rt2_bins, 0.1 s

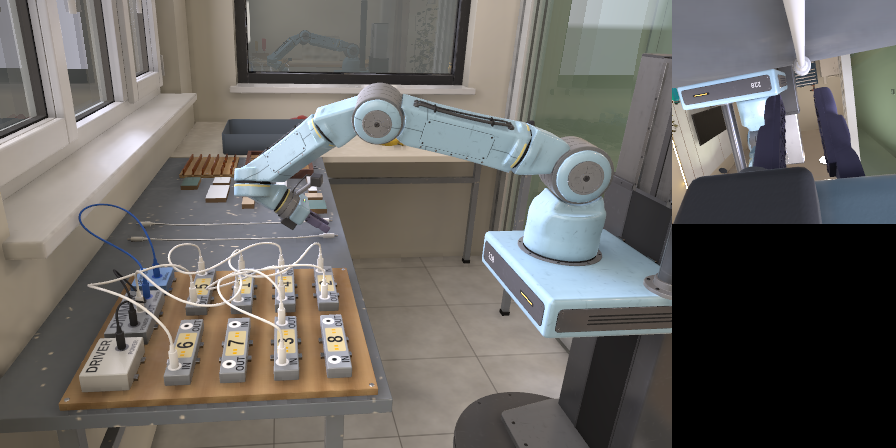R 547 -172 36, -82 0 -57, 0 -100 -1, 21. Camera 641 968 500, -10 -92 -37, -99 10 2

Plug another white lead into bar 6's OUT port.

0 127 127 123 128 128 128 179
